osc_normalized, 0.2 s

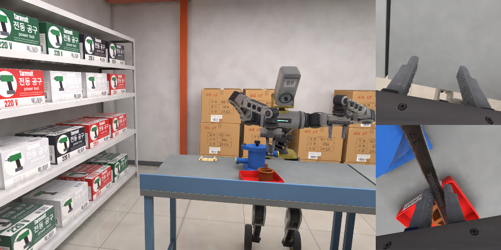R 493 -100 996, 1 3 -100, 18 98 3, 18. L 358 274 1065, 0 0 -100, 7 -100 0, 60. Base. Camera 2008 -242 1384, -96 -21 -17, -22 98 1

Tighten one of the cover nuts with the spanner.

[-0.030, -0.095, 0.000, -0.002, -0.005, -0.213, 1.00, 0.000, 0.000, 0.000, 0.000, 0.000, 0.000, -0.08, 0.000, 0.000, 0.000]
